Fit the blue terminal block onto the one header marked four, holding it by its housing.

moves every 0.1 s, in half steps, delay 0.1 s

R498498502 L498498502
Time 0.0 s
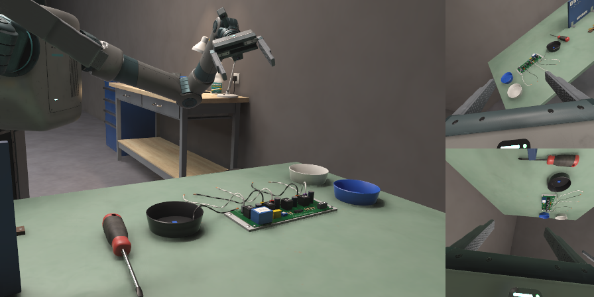C513 R464502358583553518476505597128e323466350 L517505510526546415406531489128e465531619

R501502506500494500500
R504506514498486500500
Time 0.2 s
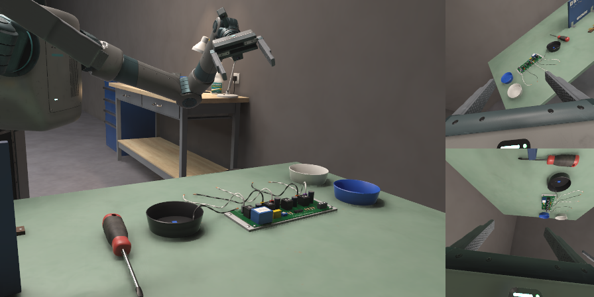C513 R464502358583553518475505597128e324467350 L517505510526546415406531488128e465531619

R510516525498476502500
R517526534496464503486
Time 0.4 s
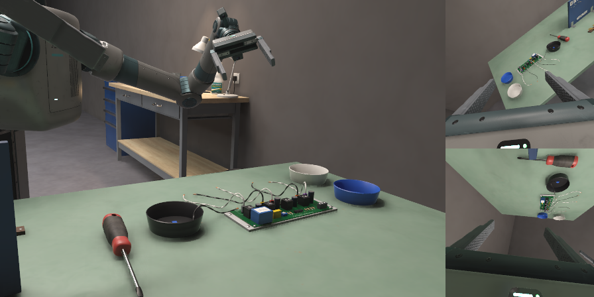C513 R465503359581554523470505595128e325470348 L517505510526546415406531489128e465531619

R520536540497456505500
R524540543496452503475
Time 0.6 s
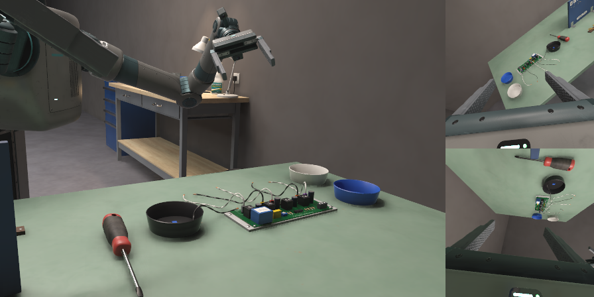C513 R467506362578555531459506591114e330475344 L517505510526546415406531489128e465531619

R523542545497452505500
R523544545497452505486
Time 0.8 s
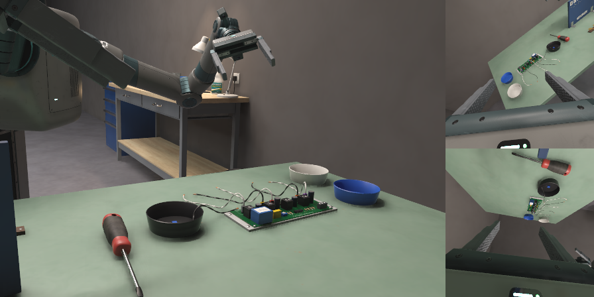C513 R469510365572556541448506585101e335480340 L517505510526546415406531489128e465531619

R521546546497450505500
R521550546497450505486
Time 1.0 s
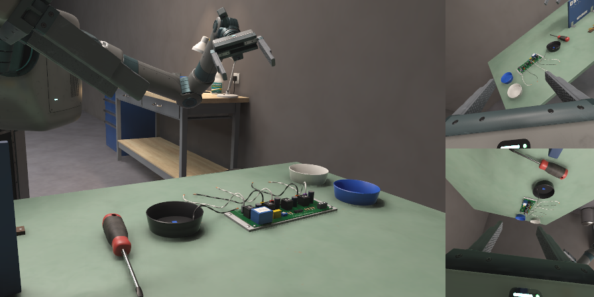C513 R471513369565557550436506577087e342483337 L517505510526546415406531489128e465531619

R522552543496450503500
R522554543496452503487
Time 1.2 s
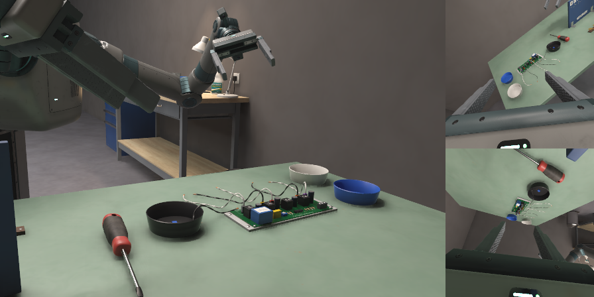C513 R473519373555558560424506565061e349486334 L517505510526546415406531489128e465531619

R520556542496452503500
R518558542497452505486
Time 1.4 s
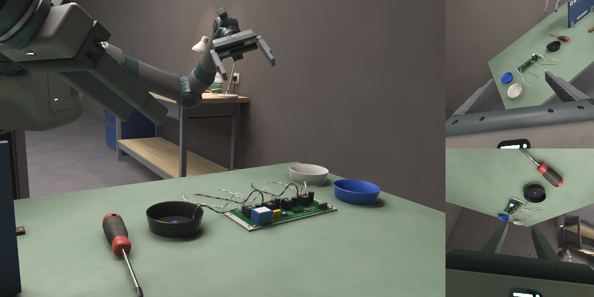C513 R475522375549559564418506557060e357488332 L517505510526546415406531489128e465531619

R518560540497452505500
R518562540497452505486
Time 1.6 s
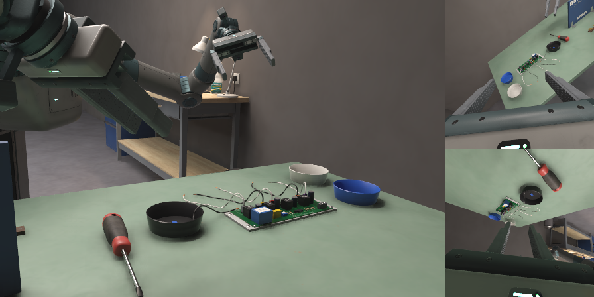C513 R476527379539560570411505545046e365490330 L517505510526546415406531489128e465531619

R517562538497450505500
R515562538497450505487
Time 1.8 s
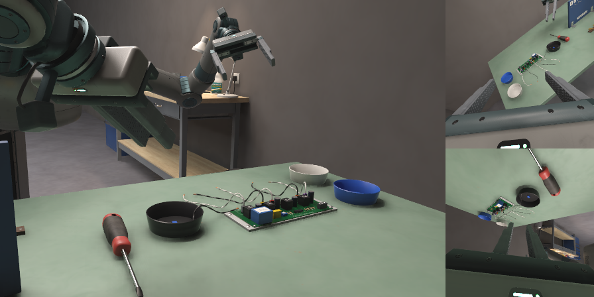C513 R478532382528561574405504532032e374493330 L517505510526546415406531489128e465530619

R513562537497450505500
R511562537496452503500
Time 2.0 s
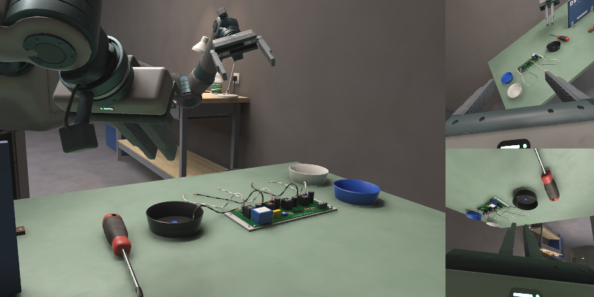C513 R479537384517562577402503519019e383495329 L517505510526547415406531489128e465530619

R509562537496452503500 L496498503
R509564537494452503500
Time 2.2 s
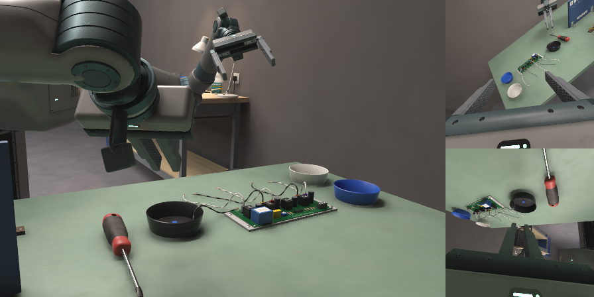C513 R480544388503563578400503502019e391498330 L517505510526547415406531489128e465530619

R507560533494454503500
R506554529495458505500
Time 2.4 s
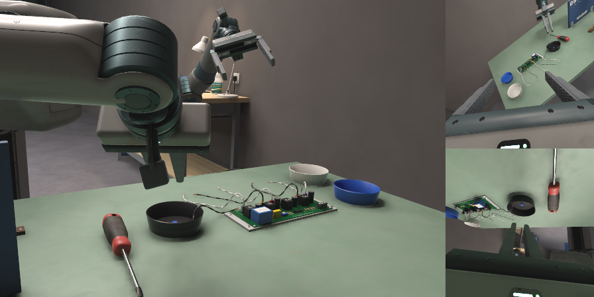C513 R481549390493564577401502489019e399501331 L517505510526546415406531489128e464530619

R503544524496464503500e580526521
R501534520498470502500e565518519
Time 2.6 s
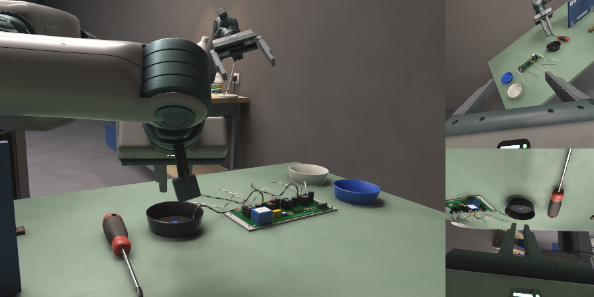C513 R482553392484564575402500479019e406504333 L517505510526547415406531489128e464530619

R500522514498480500500
hold
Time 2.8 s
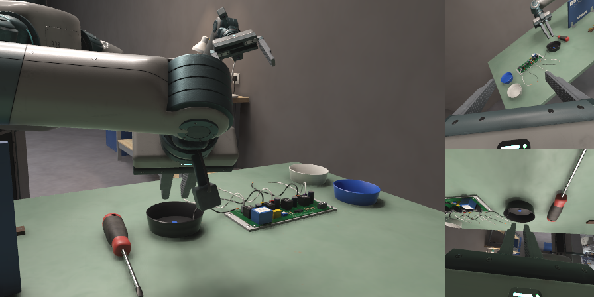C513 R482555393480564574404500473019e410505334 L517505510526546415406531489128e465531619

R499504504498496500500
R498500502
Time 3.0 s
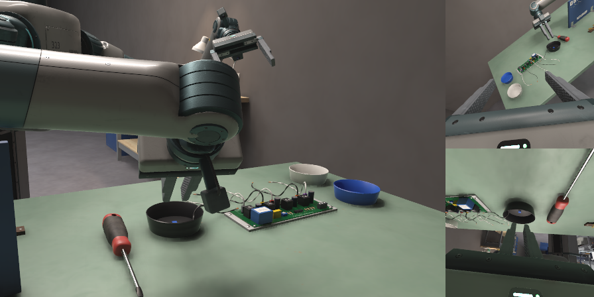C513 R482555393479564573404500472019e411505334 L517505510526546415406531489128e465530619

hold
hold
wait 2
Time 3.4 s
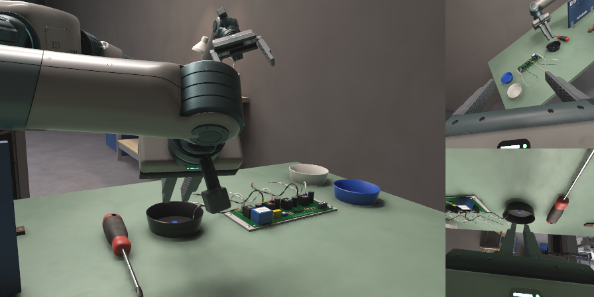C513 R482555393479565573404500472019e412505334 L517505510526546415406531489128e465531619

R496496503
R497494505
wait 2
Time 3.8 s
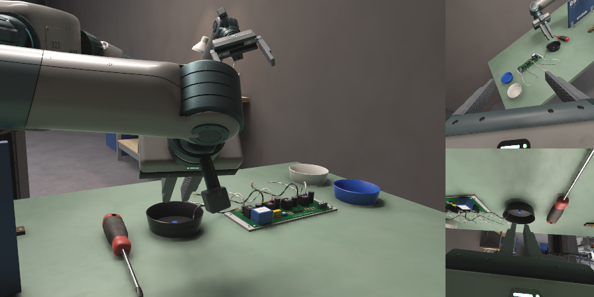C513 R482555394479565573404500472019e411505334 L517505510526546415406531489128e465531619

hold
hold
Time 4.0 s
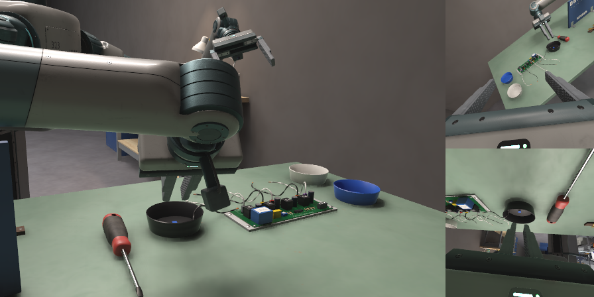C513 R482555394479565573404500472019e411505334 L517505510526546415406531489128e465531619

hold
Re508484501
hold
Re510470501
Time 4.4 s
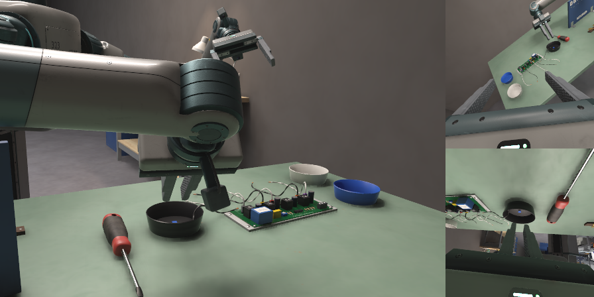C513 R482555394479564573404500472019e412503334 L517505510526546415406531489128e465531619

Re508472501
Re510466501
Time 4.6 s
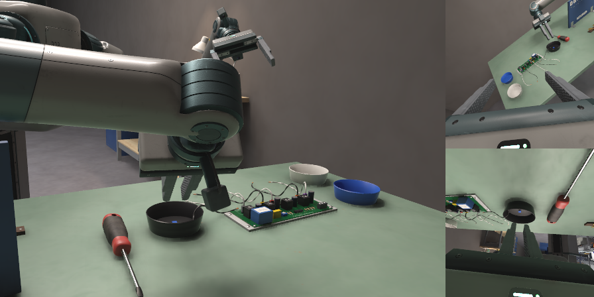C513 R482555394479564573404500472019e412501334 L517505510526546415406531489128e465530619

Re508470501
Re510470501
